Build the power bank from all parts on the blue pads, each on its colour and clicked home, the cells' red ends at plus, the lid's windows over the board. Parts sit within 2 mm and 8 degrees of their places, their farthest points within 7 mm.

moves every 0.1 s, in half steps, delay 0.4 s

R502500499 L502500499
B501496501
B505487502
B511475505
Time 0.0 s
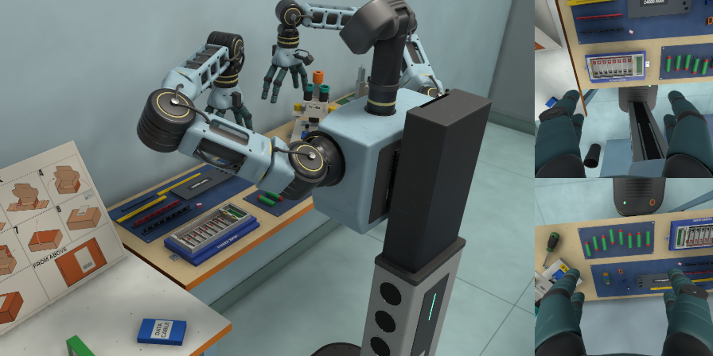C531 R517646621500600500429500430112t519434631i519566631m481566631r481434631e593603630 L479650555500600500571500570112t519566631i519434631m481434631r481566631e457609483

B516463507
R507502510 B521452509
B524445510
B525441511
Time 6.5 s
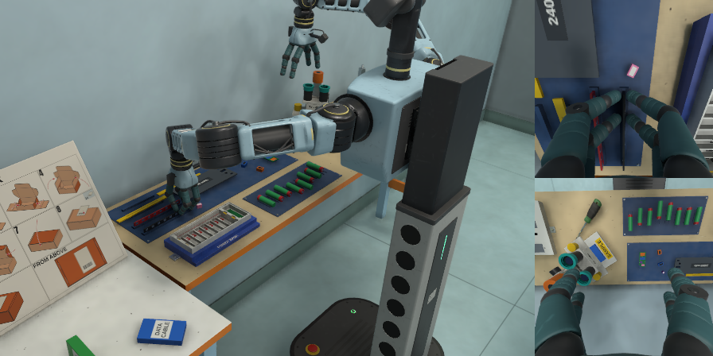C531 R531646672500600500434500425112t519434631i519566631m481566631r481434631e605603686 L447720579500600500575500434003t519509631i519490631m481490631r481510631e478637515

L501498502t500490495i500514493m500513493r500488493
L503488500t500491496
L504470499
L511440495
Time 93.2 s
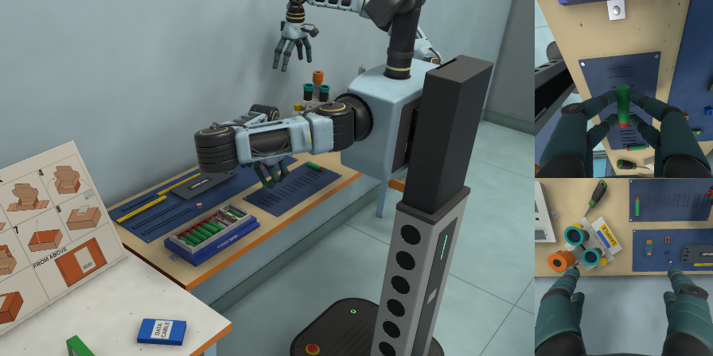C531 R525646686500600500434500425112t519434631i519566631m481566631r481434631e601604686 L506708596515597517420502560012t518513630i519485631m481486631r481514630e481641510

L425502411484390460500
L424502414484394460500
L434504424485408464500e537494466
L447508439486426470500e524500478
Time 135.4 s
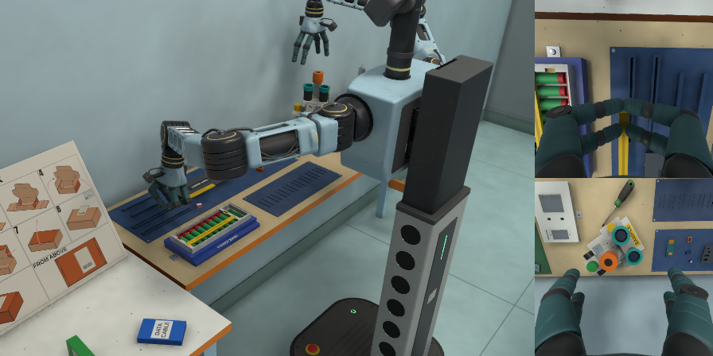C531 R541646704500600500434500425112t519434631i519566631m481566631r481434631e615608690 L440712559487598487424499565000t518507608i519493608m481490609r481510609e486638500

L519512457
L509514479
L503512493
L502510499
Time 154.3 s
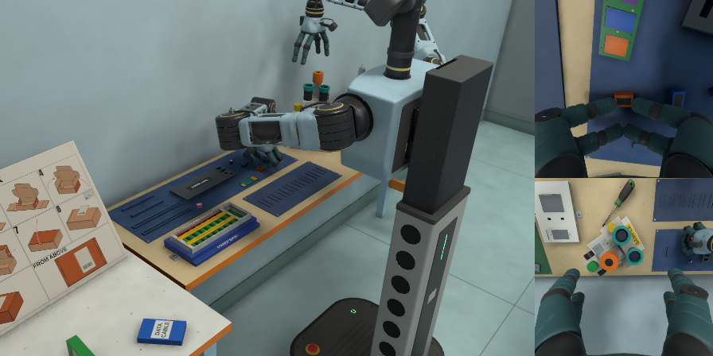C531 R541646704500600500434500425112t519434631i519566631m481566631r481434631e615608690 L504725648504600508412500548014t518515609i519485609m481493609r481507609e484654570

L500484497t500498499i500504498r500496498
L499474491500502500500m500503498
L490466465500514500500t500497499
L481466435500528500500
L476476421500534500500
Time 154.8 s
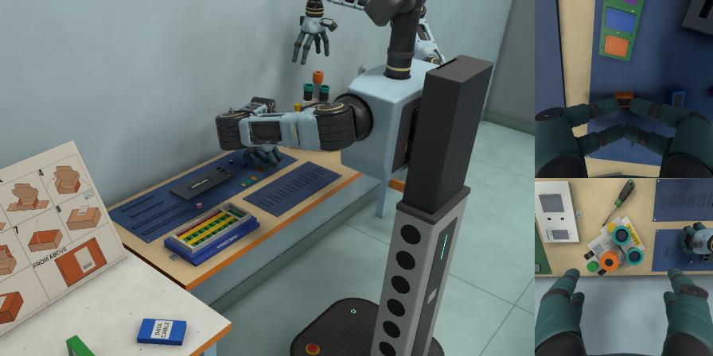C531 R541646705500600500434500425112t519434631i519566631m481566631r481434631e615608690 L504724648504600508412500548011t518514608i519487608m481493608r481506608e484654570

L480492426500532500500
L487506450
L494512475
L499514491497504500500
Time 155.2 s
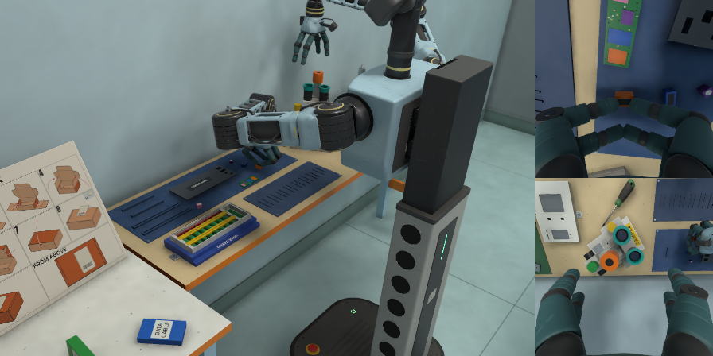C531 R542646705500600500434500425112t519434631i519566631m481566631r481434631e615608690 L502719642505600508417499556010t518514609i519487608m481493608r481506608e480651562

L500512497
hold
hold
hold
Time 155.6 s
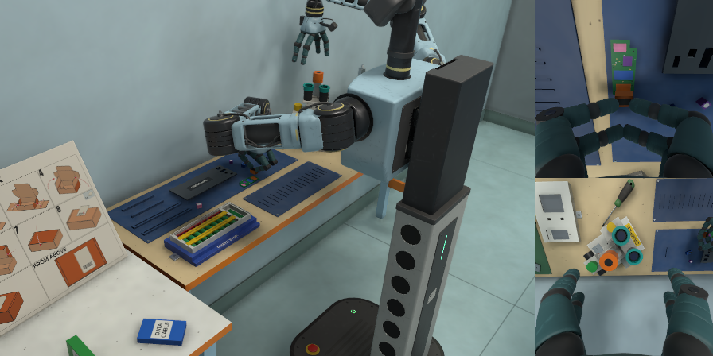C531 R541646704500600500434500425112t519434631i519566631m481566631r481434631e615608690 L500720634506600507424499565010t518513609i519487608m481493608r481506608e478651557

L502502499503502500500
L503504498
L502510496503504500500
L500514497501502502500
L500514497
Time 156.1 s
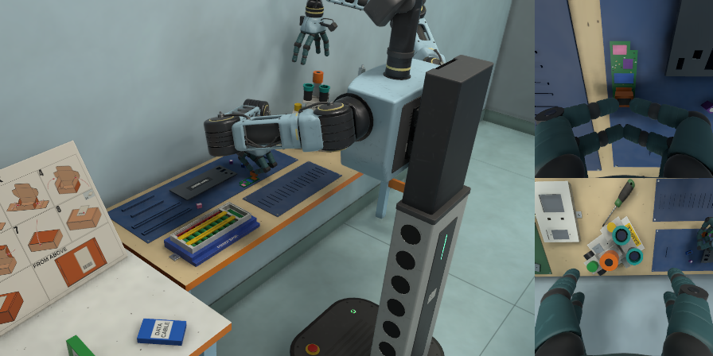C531 R541646704500600500434500425112t519434631i519566631m481566631r481434631e615608690 L500721634506600507425500566010t518513609i519487608m481493608r481506608e478652557

L502514499
L502520499
L502528499
L500528497
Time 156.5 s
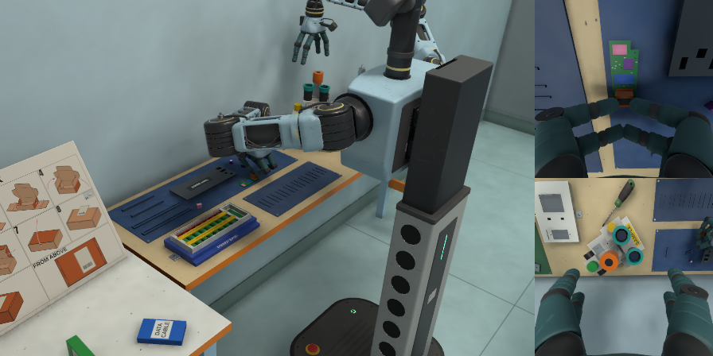C531 R541646704500600500434500425112t519434631i519566631m481566631r481434631e615608690 L500724634505600507426499567010t518513609i519487608m481493608r481506608e478653557

L500524497
L500512497
L500498497e497492500
L500496497
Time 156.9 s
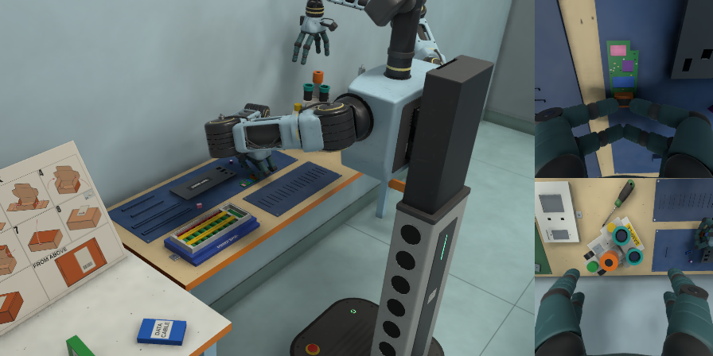C531 R542646704500600500434500425112t519434631i519566631m481566631r481434631e615608690 L500725634504600508426498567011t518513607i519486606m481493608r481506608e479653557

hold
hold
hold
hold
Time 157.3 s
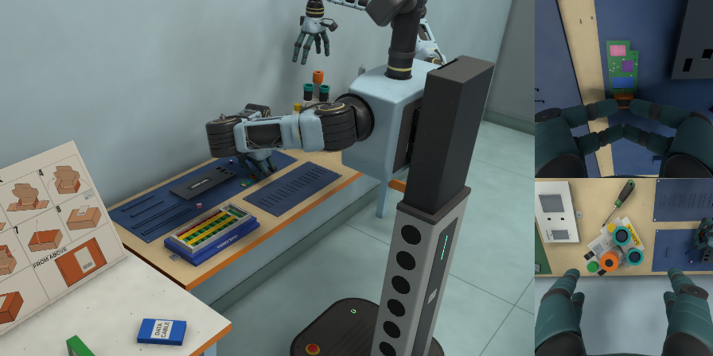C531 R541646705500600500434500425112t519434631i519566631m481566631r481434631e615608690 L500725634504600507426498567011t518513607i519486607m481493608r481506608e479652558

hold
L502498499t500499499i500503499m500502499r500498499
L502496499t500500499i500500499m500500501r500499500
L500486500500498500500t500502500i500498500m500498500r500502500
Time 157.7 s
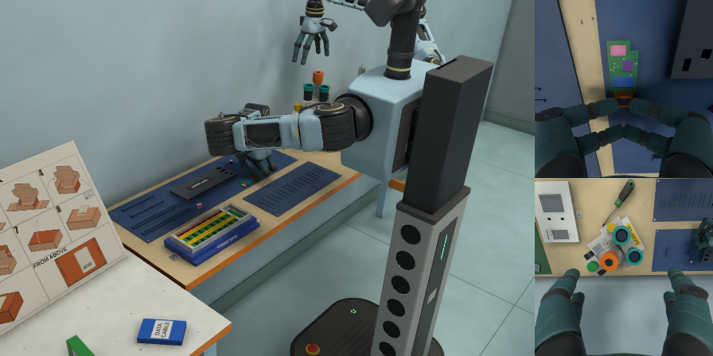C531 R541646704500600500434500425112t519434631i519566631m481566631r481434631e615608690 L500724634505600507426499567011t518513608i519486608m481493608r481506608e478652557

L494474502499492498500t500504500i500495500m500496499r500504499
L469462519493464500500m500492500r500509500
L443460538486434500500t500502501i500498501m500492501r500509501
L420470557480408502500r500508501
L412484562478396503500
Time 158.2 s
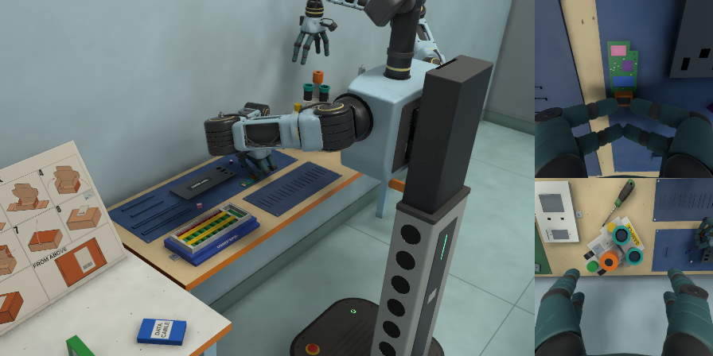C531 R541646704500600500434500425112t519434631i519566631m481566631r481434631e615608690 L499722634505600507424499565016t518516608i519484608m481491608r481508608e478651557

L415496560480398507500m500498500
L425502550484410509500
L450508533489438508500
L472512515495464506500
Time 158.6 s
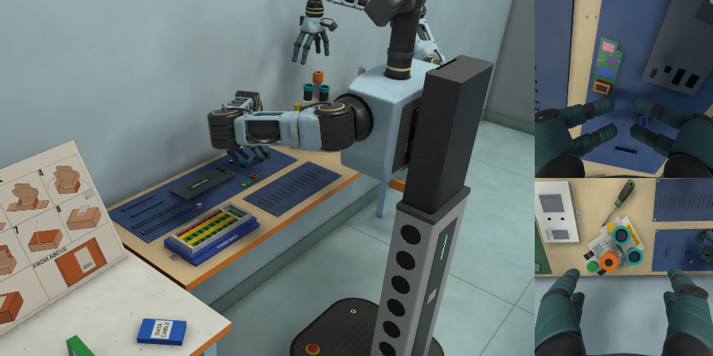C531 R541646705500600500434500425112t519434631i519566631m481566631r481434631e615608690 L486718643503600497402504519018t518517609i519483609m481484609r481517609e481649567

L489514505
L496512501
L499508498
hold
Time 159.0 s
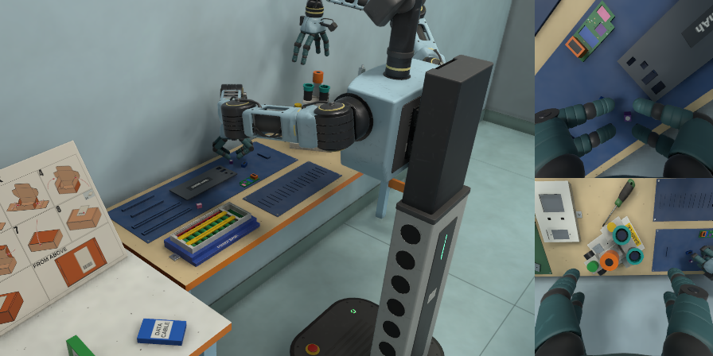C531 R541646705500600500434500425112t519434631i519566631m481566631r481434631e615608690 L478719649502600491401501484018t518517609i519483609m481483609r481518609e488650579

hold
hold
hold
hold
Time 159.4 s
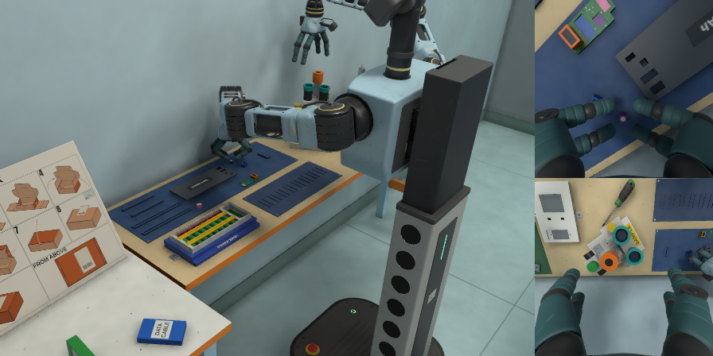C531 R541646705500600500434500425112t519434631i519566631m481566631r481434631e615608690 L477720649501600491402500483018t518517609i519483609m481483609r481518609e489650579

L503510498t500499500i500501500m500501500r500499500
L504520499t500498499i500504498m500504498r500496498
L504526499t500499500i500501500m500501500r500499500
L502520499t500498499i500503499m500503499r500497499
L500512497t500499500i500500501m500501500r500499500
Lt500498499i500503499m500503499r500497499
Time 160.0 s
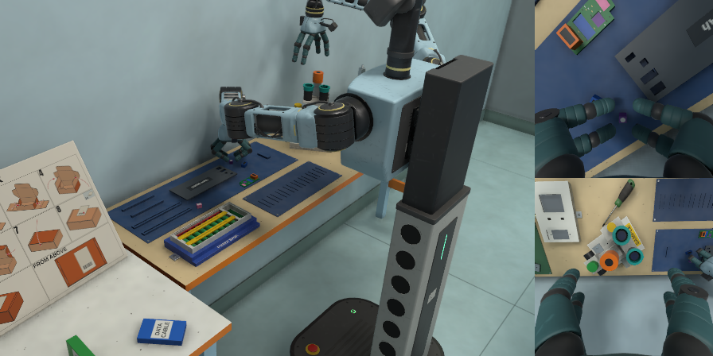C531 R541646704500600500434500425112t519434631i519566631m481566631r481434631e615608690 L478723649501600491401500483015t518516609i519484608m481485608r481516608e489651580

Lt500500501i500500501m500501500r500499500
Lt500498500i500503499m500503499r500497499
Lt500500501i500501500m500500501r500499500
Lt500498499i500503499m500503499r500497499
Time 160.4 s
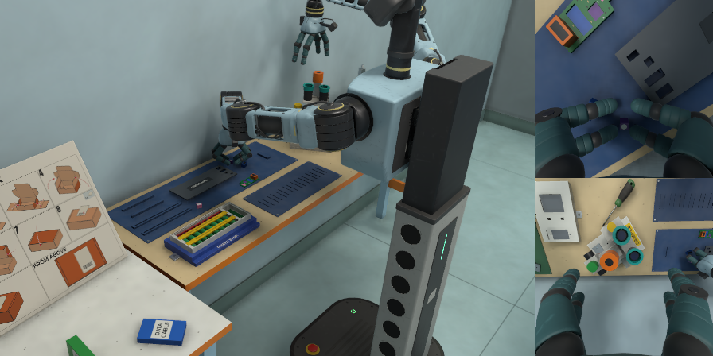C531 R541646704500600500434500425112t519434631i519566631m481566631r481434631e615608690 L478725649501600491401500483012t518514608i519486608m481487608r481514608e490652580

Lt500496500i500504501m500504501r500496501
Lm500504501
Lt500496501i500504501m500504501r500496501
Lt500496501i500504501m500500501r500496501
Lt500495500i500505500r500501500
Lt500500499i500500499m500501499r500499499
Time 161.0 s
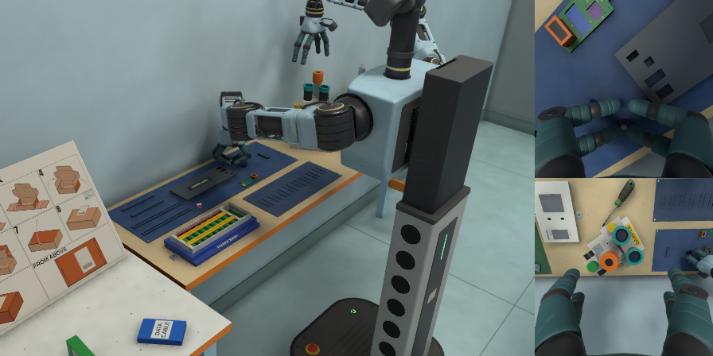C531 R541646705500600500434500425112t519434631i519566631m481566631r481434631e615608690 L478725650501600492401500483004t518511608i519490608m481490608r481510608e490652580

Lt500500499i500502498m500504498r500497498
L502498499t500499499m500505499r500496499
L502490496500502500500t500497498i500505497m500507497r500494497
L503478493500504500500t500497498
L508468473500522500500t500499500i500502500m500504498r500496498
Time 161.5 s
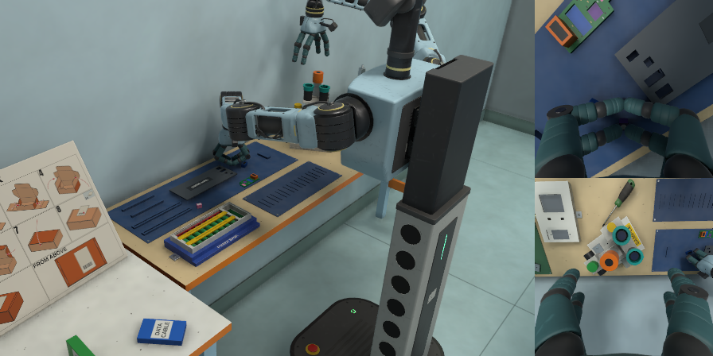C531 R541646704500600500434500425112t519434631i519566631m481566631r481434631e615608690 L478725650501600492401500483000t518508609i519493608m481491609r481509609e490652580

L518462436502552499500t500499500i500501500
L529466399502584499500i500501499
L536480374500606500500
L536492371499608498500
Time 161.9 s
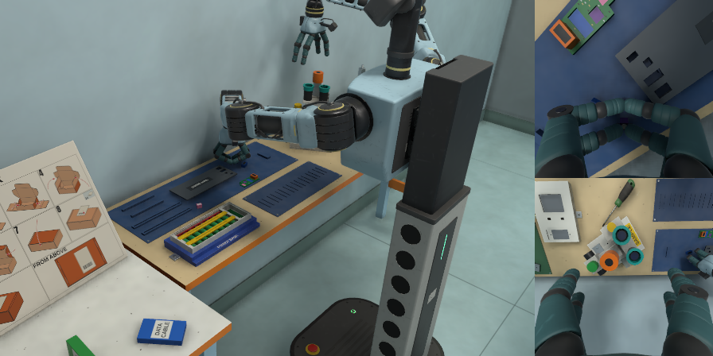C531 R541646705500600500434500425112t519434631i519566631m481566631r481434631e615608690 L478722649501600492401500486000t518507608i519494608m481492610r481509610e488651578

L534504385497596500500
L528510414496572498500
L516514450497542500500
L508516477
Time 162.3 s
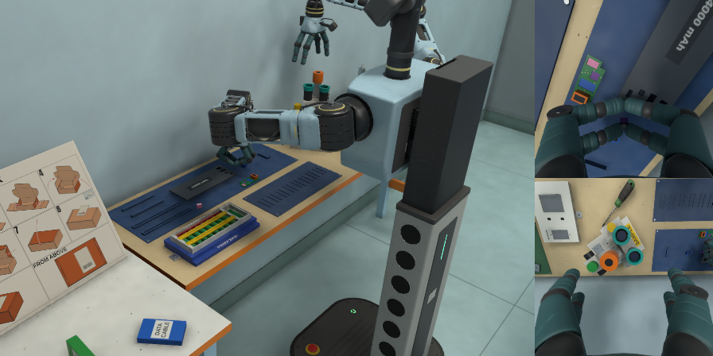C531 R541646704500600500434500425112t519434631i519566631m481566631r481434631e615608690 L483718631496600494408499538000t518507609i519494609m481491610r481509610e478648559

L503514493
L503510498
L502504499
hold
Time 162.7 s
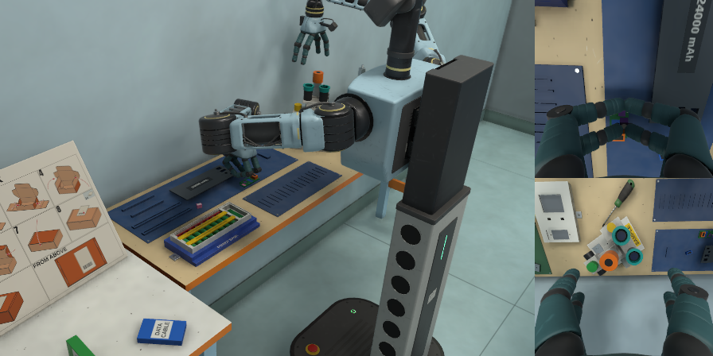C531 R541646704500600500434500425112t519434631i519566631m481566631r481434631e615608690 L486720620494600494424499565000t518507609i519494608m481491610r481509610e476647550

hold
L502504499
L502508499
L502516499
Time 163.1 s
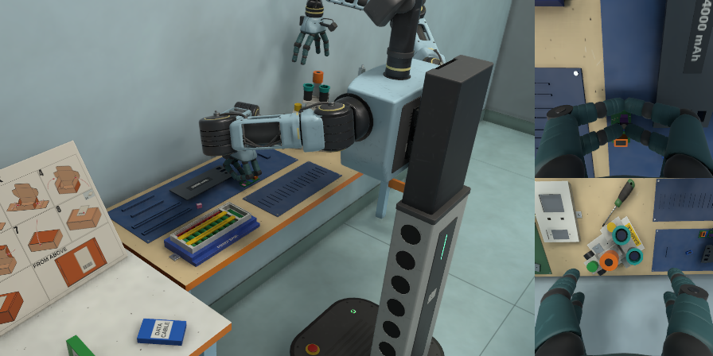C531 R541646704500600500434500425112t519434631i519566631m481566631r481434631e615608690 L486721620494600494424500566000t518507609i519494608m481491610r481509610e476648550

L500520497
L500528497
L500534497
L500532497m500504498
L500526497499500498500
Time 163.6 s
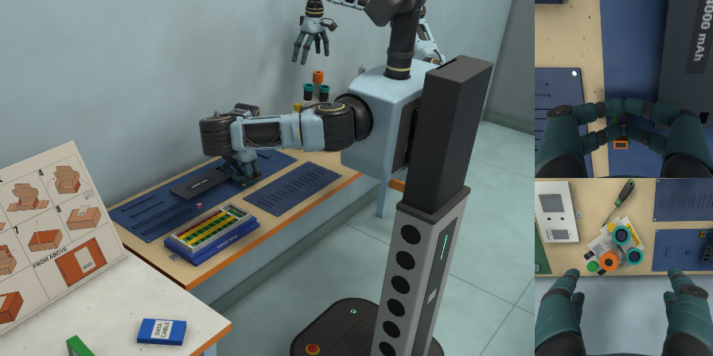C531 R541646704500600500434500425112t519434631i519566631m481566631r481434631e615608690 L486723620494600494424500565000t518507609i519494608m481491610r481509610e476649550

L500512497
L500500497
L500496497
Lt500499499
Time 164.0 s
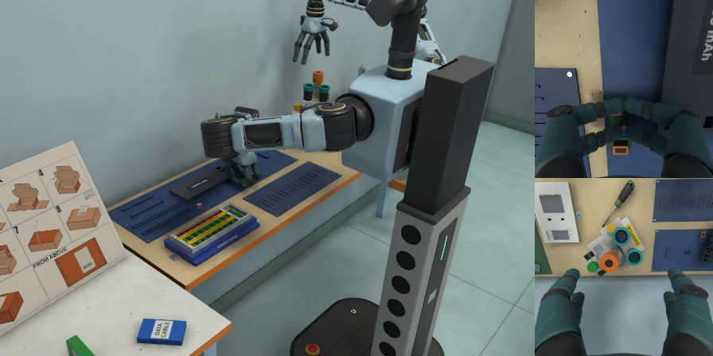C531 R542646704500600500434500425112t519434631i519566631m481566631r481434631e615608690 L486725620495600496424499565000t518507609i519494608m481491607r481510607e476650550

hold
hold
hold
hold
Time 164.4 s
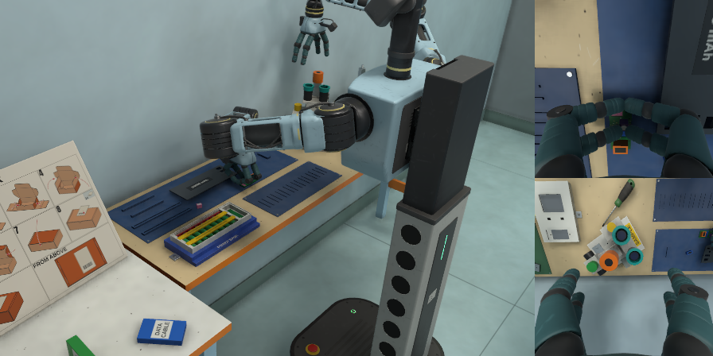C531 R541646705500600500434500425112t519434631i519566631m481566631r481434631e615608690 L486724620496600495424500566000t518507609i519494608m481491609r481509609e476650550

L502502499t500500499i500500499m500503498r500497498
L502498499t500504500i500496500m500499499r500500499
L500488497501498502500t500507501i500492501m500495500r500505500
L494476492501492502500t500507501i500492501m500494500r500506500
L472460471507470503500e490476455
L447454447514444502500m500497500e489470422
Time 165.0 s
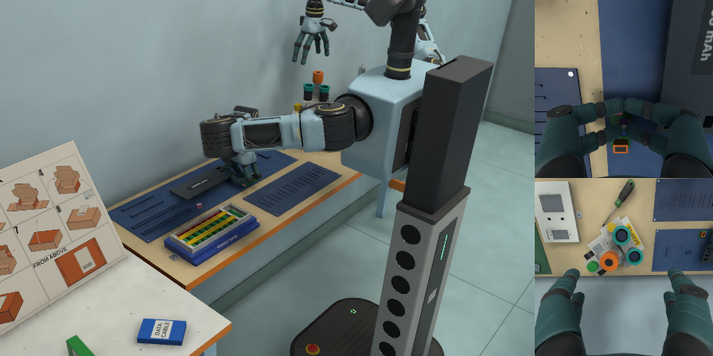C531 R541646704500600500434500425112t519434631i519566631m481566631r481434631e615608690 L486724620495600494424500565000t518508608i519493608m481491609r481509609e476650550

L421464423521420502500e493476387
L408480408524404500500
L399494402525396497500
L399500402525396494500
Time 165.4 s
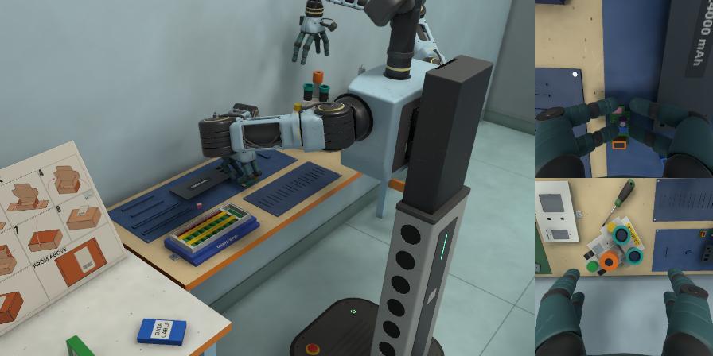C531 R541646705500600500434500425112t519434631i519566631m481566631r481434631e615608690 L482719617494600497416497554013t518515609i519485609m481486609r481515609e475646544

L408504411523404494500
L421506423520418493500
L447510447514444495500
L472514471508470497500
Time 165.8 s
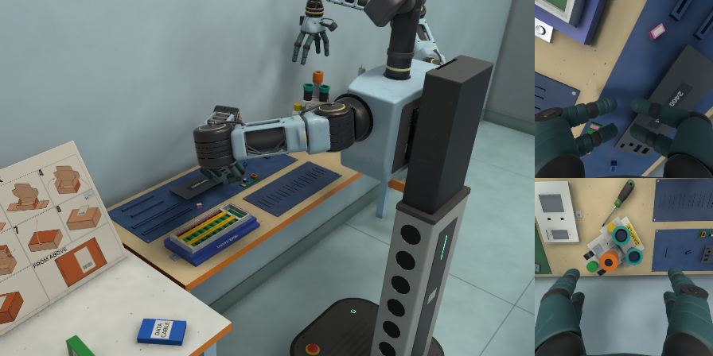C531 R541646704500600500434500425112t519434631i519566631m481566631r481434631e615608690 L466717602494599509400494498014t518515609i519485609m481485609r481515609e477645522

L490514490
L499510498
L502506499
hold
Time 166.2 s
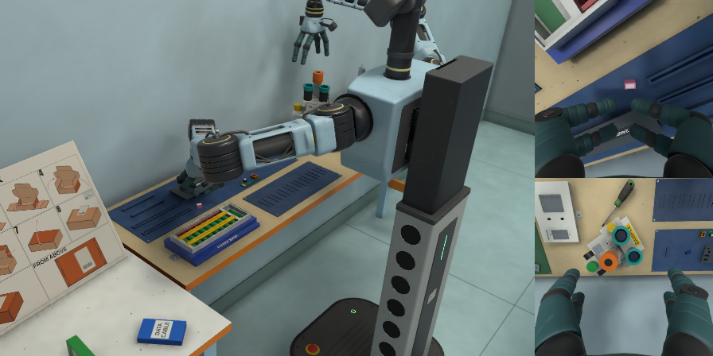C531 R541646704500600500434500425112t519434631i519566631m481566631r481434631e615608690 L455718591493599516408500461014t518515609i519485609m481485609r481515609e480644512

hold
hold
L503510500
L506522501
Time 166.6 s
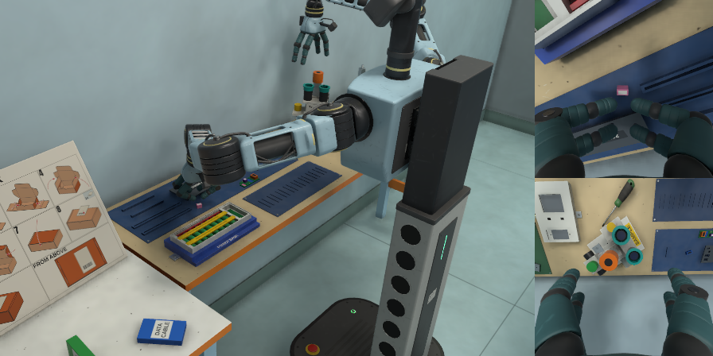C531 R541646704500600500434500425112t519434631i519566631m481566631r481434631e615608690 L455720591493599516408500460014t518515609i519485609m481485609r481515609e480644512

L506526501
L504520499
L502512499
hold
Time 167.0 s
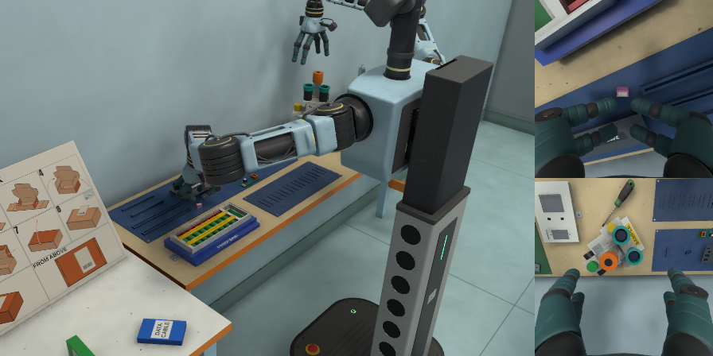C531 R541646704500600500434500425112t519434631i519566631m481566631r481434631e615608690 L455721591493599516408500460014t518515609i519485609m481485609r481515609e480645512

hold
hold
Lt500495500i500505500m500505500r500495500
hold
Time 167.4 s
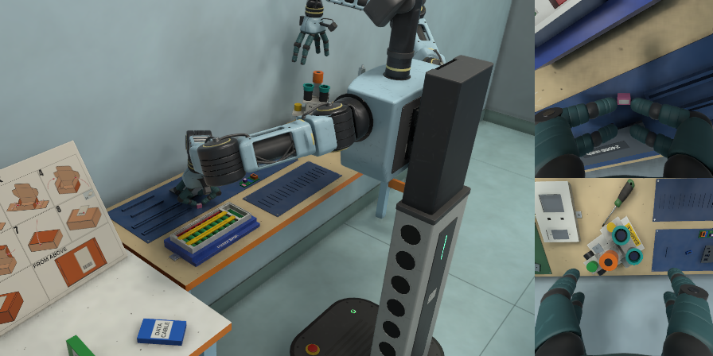C531 R541646704500600500434500425112t519434631i519566631m481566631r481434631e615608690 L455724591493599516408500460014t518515609i519485609m481485609r481515609e480646513

Lt500495500i500505500m500505500r500495500
Lt500500499i500500499m500505500r500495500
Li500499500m500505500r500495500
Lm500505500r500495500
Lt500499500i500502500m500501499r500499499
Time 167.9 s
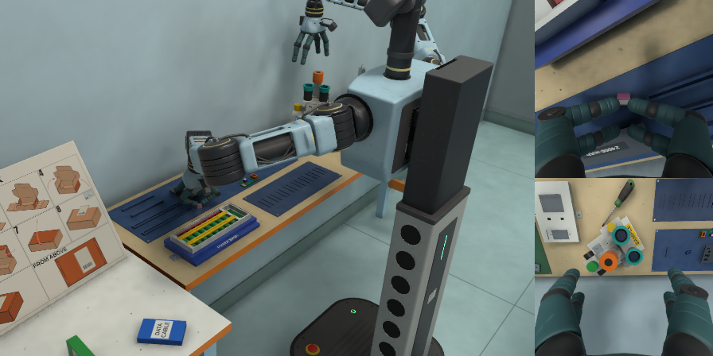C531 R541646704500600500434500425112t519434631i519566631m481566631r481434631e615608690 L455724591493599516408500460005t518510609i519489609m481489609r481511609e480646513

Lt500497499i500504498m500502497r500498497
Li500503499m500501498r500499498
L503498500
L503494500
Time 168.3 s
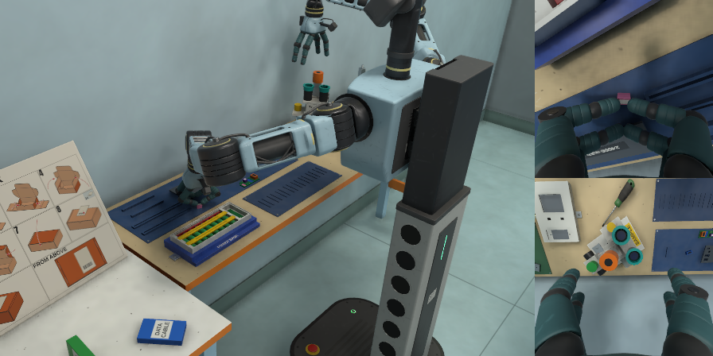C531 R541646704500600500434500425112t519434631i519566631m481566631r481434631e615608690 L455724591493599516408500460006t518511609i519489609m481493609r481507609e480646513

L503486500t500498499
L508476504500506500500i500503498
L529466524500526500500
L555462547497548500500e488494531
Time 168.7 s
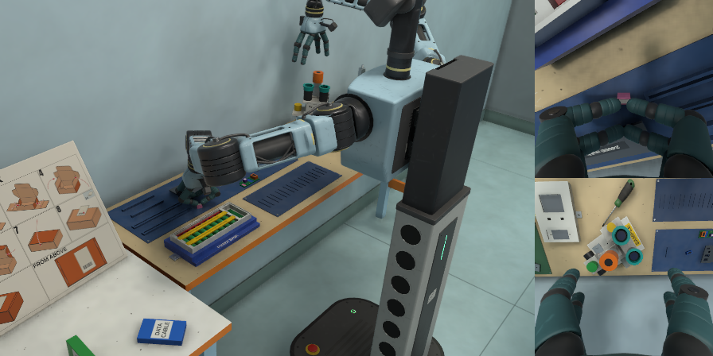C531 R541646704500600500434500425112t519434631i519566631m481566631r481434631e615608690 L455724591493599516408500460005t518510609i519489609m481493608r481507608e480646513

L579470569496568501500e481498550
L592482582496582501500e478504569
L601494588497588500500e478506577
L603498586499590498500
